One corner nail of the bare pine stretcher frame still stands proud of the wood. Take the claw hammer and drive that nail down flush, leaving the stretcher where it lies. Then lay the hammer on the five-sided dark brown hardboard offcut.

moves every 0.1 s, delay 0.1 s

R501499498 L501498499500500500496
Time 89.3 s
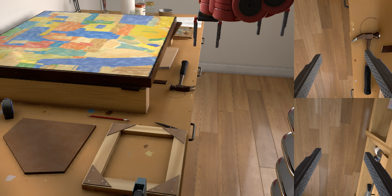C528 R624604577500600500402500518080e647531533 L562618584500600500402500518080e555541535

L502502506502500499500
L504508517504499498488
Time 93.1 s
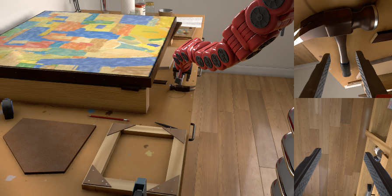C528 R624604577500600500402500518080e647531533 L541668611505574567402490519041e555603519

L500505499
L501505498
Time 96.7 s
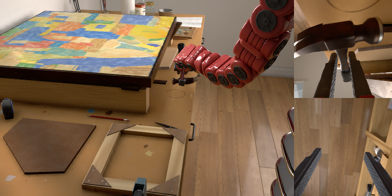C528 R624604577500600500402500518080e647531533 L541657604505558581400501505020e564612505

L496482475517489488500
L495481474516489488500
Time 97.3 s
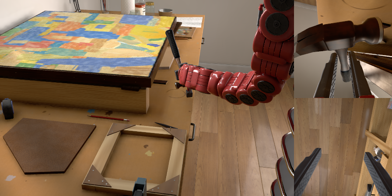C528 R624604577500600500402500518080e647531533 L538648589496529596404527488020e576622487

L493482466516489487500e524506482
L492481465516489487500e524504485
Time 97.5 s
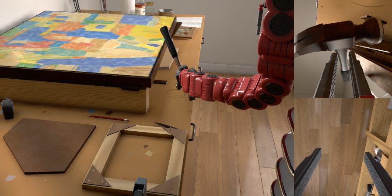C528 R624604577500600500402500518080e647531533 L537646585493522597407533486020e579623485

L492483462515490487500e523504485
L490481461516490487500e522503487
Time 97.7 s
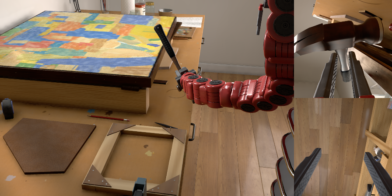C528 R624604577500600500402500518080e647531533 L536643579487513598411542483020e583623481

L489482458515489486500e523501489
L488480457516489486500
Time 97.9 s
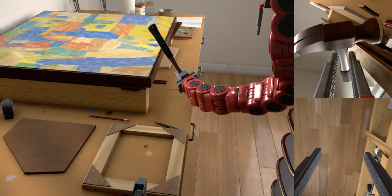C528 R624604577500600500402500518080e647531533 L534640570480504598417553481020e590624478

L488482454515489486500
L487482452515489486500
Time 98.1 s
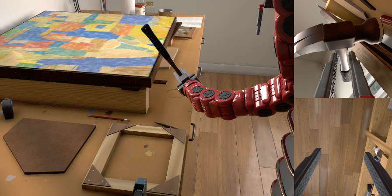C528 R624604577500600500402500518080e647531533 L531637562473497596424561480020e594624476

L487483450515488486500
L485483448515488486500
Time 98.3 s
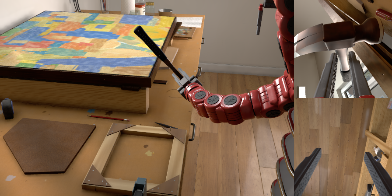C528 R624604577500600500402500518080e647531533 L530635556468493594429567480020e596624475

L485483447515488486500
L484484446515488487500
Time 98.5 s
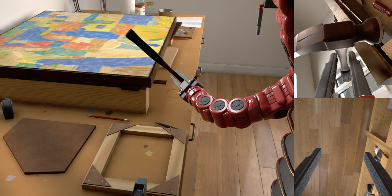C528 R624604577500600500402500518080e647531533 L527633547459489591437575481020e600623473

L483485446515487487500
L483486446515487487500
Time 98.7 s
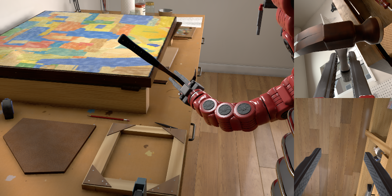C528 R624604577500600500402500518080e647531533 L524630537452485586445582483020e604623471

L483486447515488487500
L484487448516488488500
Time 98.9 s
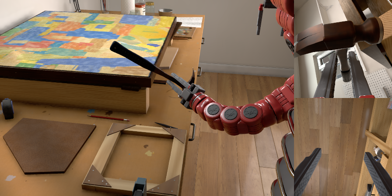C528 R624604577500600500402500518080e647531533 L520628525441482579455588487020e608623469

L484489451516488488500
L484490453516488488500
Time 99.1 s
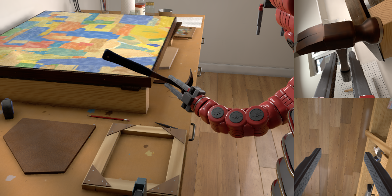C528 R624604577500600500402500518080e647531533 L518627518436480574461592491020e609623469

L485492456516488488500
L486493458517488488500
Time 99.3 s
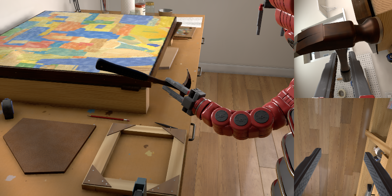C528 R624604577500600500402500518080e647531533 L515625508427479565471596498020e611622468

L488494464515490490500
L490495471512493492500
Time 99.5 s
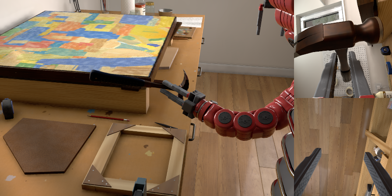C528 R624604577500600500402500518080e647531533 L513624502423478560476597504020e612622468

L494496480507496496500
L497497490504498498500
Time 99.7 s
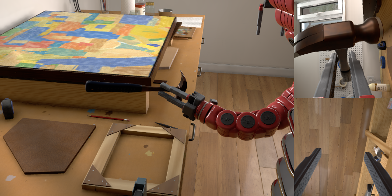C528 R624604577500600500402500518080e647531533 L511624496418479553482598511020e613622467

hold
hold
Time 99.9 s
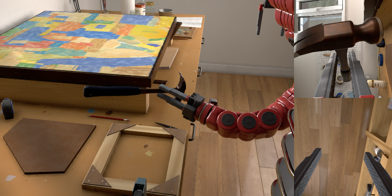C528 R624604577500600500402500518080e647531533 L510624494417479552483598513020e613622467

hold
L497509501498500499500
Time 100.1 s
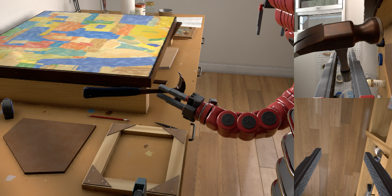C528 R624604577500600500402500518080e647531533 L510624495417479551483598513020e613622467

L485569514486500488500
L480624520475500478500
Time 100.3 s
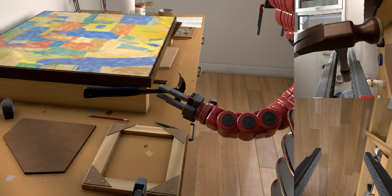C528 R624604577500600500402500518080e647531533 L509626495417481552484598511020e611623467

L484617515477500478500
L494554504488500489500
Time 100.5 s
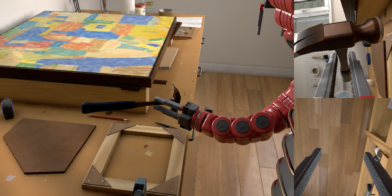C528 R624604577500600500402500518080e647531533 L506644499415495553494600500020e608625467

L506446490509500508500
L521386482520500523500
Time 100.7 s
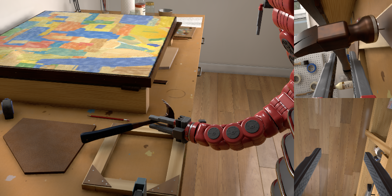C528 R624604577500600500402500518080e647531533 L503658500415510552506599492023e605627465

L507448493508500512500
L496561509487501491500
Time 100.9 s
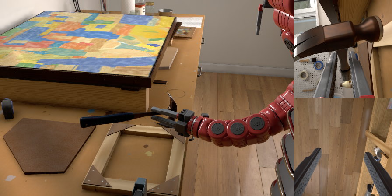C528 R623604577500600500402500518080e647531533 L506641497415495552495600502021e610624466

L488601514481501483500
L493552504490500491500
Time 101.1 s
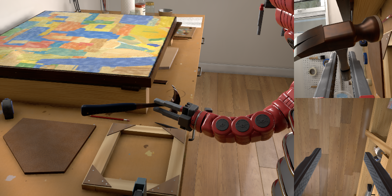C528 R625604577500600500402500518080e647531533 L506645498415498553496600499020e609625466

L506446493509500509500
L519385483520500523500
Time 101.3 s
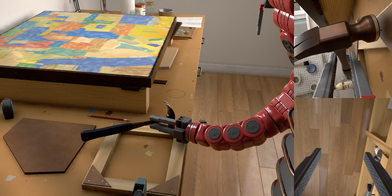C528 R624604577500600500402500518080e647531533 L503658500416510553507599491022e605627466

L507450494508500511500
L494562505488500490500
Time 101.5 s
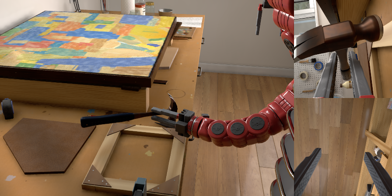C528 R623604577500600500402500518080e647531533 L507636497415491552492600504020e611623467

L489602513481501483500
L493549504490500492500
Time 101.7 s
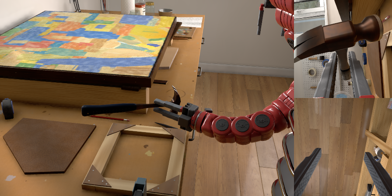C528 R625604577500600500402500518080e647531533 L506645499415498553497600498020e609625467

L504443492510500509500
L521371479523500525500
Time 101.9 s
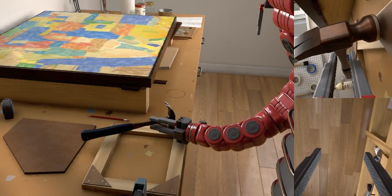C528 R623604577500600500402500518080e647531533 L504658500416510553507599491021e607627466

L522376479522500525500
L516429485513500515500
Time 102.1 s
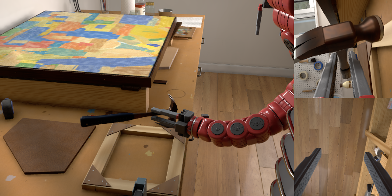C528 R623604577500600500402500518080e647531533 L506641497415495553495600502020e610624466

hold
L498493496
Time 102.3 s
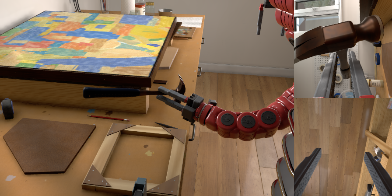C528 R625604577500600500402500518080e647531533 L510624494417480552483598512020e613622468

hold
L499506503498500499500
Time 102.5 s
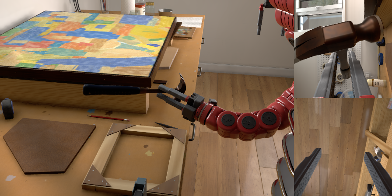C528 R624604577500600500402500518080e647531533 L510624494417479551483598513020e613622468

L486569514485497487500
L480631520472495476500
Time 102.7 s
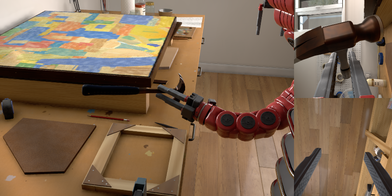C528 R624604577500600500402500518080e647531533 L509626495416480551484598511020e611623468

L485625517473496477500
L495556505486498489500
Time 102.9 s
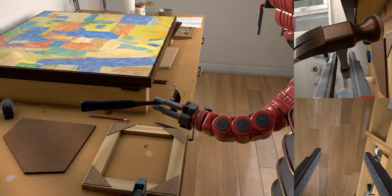C528 R624604577500600500402500518080e647531533 L504651499413502549499600493020e606626470

L510447493507500509500
L527374480521501526500
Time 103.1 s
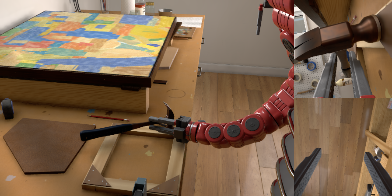C528 R624604577500600500402500518080e647531533 L503659500413512547507599487022e606626470

L525375476522500526500
L516426483513500516500
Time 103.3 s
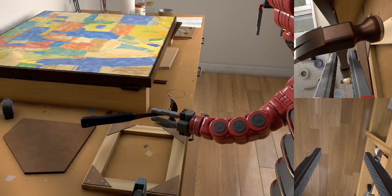C528 R623604577500600500402500518080e647531533 L506642497413497548495600497020e611623470

hold
hold
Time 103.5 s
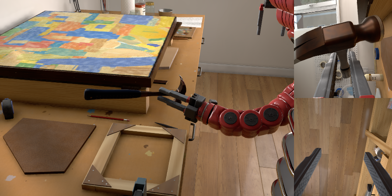C528 R624604577500600500402500518080e647531533 L511625494414482548483598507020e615620471

hold
L500497499
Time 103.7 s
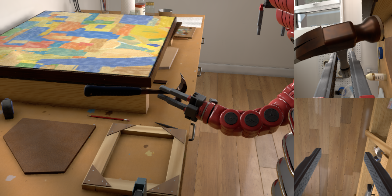C528 R624604577500600500402500518080e647531533 L510624493414480547482598508020e615620471

hold
L500495501499501502500
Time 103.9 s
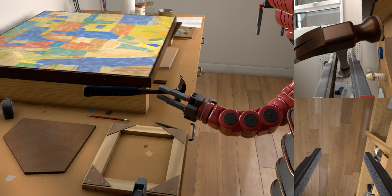C528 R624604577500600500402500518080e647531533 L510624493414480547482598508020e614620471

L490500501495501502500
L480505505489502503500
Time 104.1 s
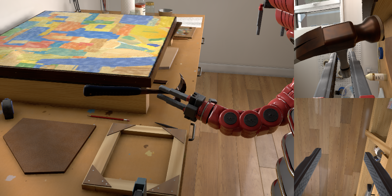C528 R624604577500600500402500518080e647531533 L510624494414480548481598507020e613620471

L471507506484503504500
L467508507480504505500
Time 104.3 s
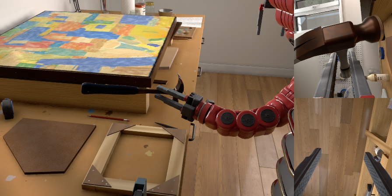C528 R624604577500600500402500518080e647531533 L507625494415481549479598502020e611621470

L463507504479504505500
L463510505478505505500
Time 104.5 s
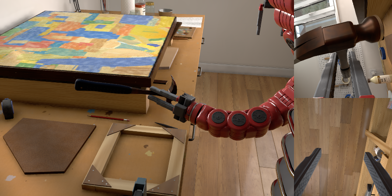C528 R624604577500600500402500518080e647531533 L501627496417485554477597491020e605624466

L458512501478504504500
L457512499478504504500
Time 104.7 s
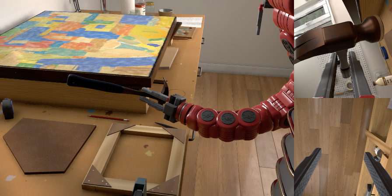C528 R624604577500600500402500518080e647531533 L494629497419490558473594479020e598626462

L455511497478504504500
L455513495478504503500
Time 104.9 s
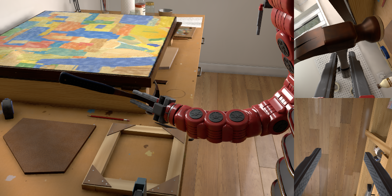C528 R624604577500600500402500518080e647531533 L485632497422498562470588464020e585628453

L456513495478505503500
L457514494478505503500
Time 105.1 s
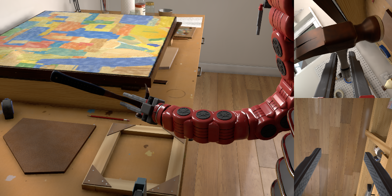C528 R624604577500600500402500518080e647531533 L479634497423503564467584456020e581628451

L456512492478505504500
L456512491478505504500
